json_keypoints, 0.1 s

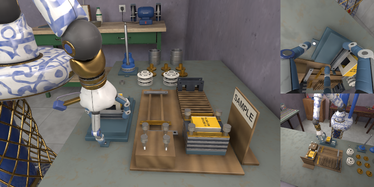R 398 -169 43, 0 26 -96, 1 96 26, 96, tips 0 -57 147, 47 27 147, -50 29 147. Base. Camera 541 -579 355, -9 88 -47, 100 8 -3
{"arm": {"points": [398.6, -200.4, 159.1, 397.8, -224.9, 28.0, 398.9, -112.8, 58.6], "thumb": [0.0, -56.9, 146.8], "index": [46.9, 27.1, 146.7], "middle": [-49.5, 28.6, 146.7]}, "base": [0.0, 0.0, 0.000]}

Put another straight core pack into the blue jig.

{"arm": {"points": [399.2, -194.9, 158.8, 398.3, -218.0, 28.1, 399.4, -108.6, 58.0], "thumb": [0.0, -56.7, 146.8], "index": [46.5, 26.8, 146.7], "middle": [-48.2, 27.5, 146.7]}, "base": [-0.1, -0.1, 0.000]}
